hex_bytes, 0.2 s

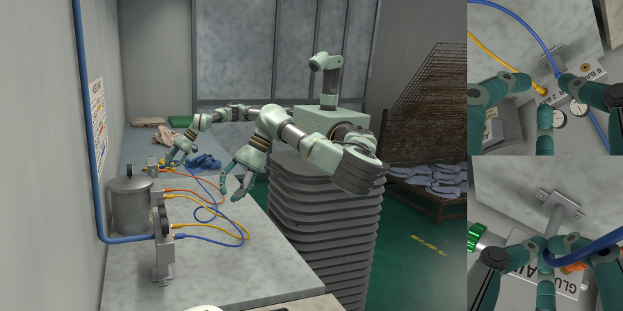R -287 476 1422, -59 79 -17, 29 0 -96, 2, tips 0 -7 148, 10 5 144, -7 5 147. L 6 374 854, -44 88 -19, 24 -9 -97, 31, tips 0 23 147, 21 -12 147, -21 -12 147. Base. Camera 608, 1 29 96, 100 -3 0

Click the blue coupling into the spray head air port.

8027FF7F9800800800FFF8008287DF7C17DB7D883B7DA7CF8038007FB800800800C73800800800800800800800800800800800800
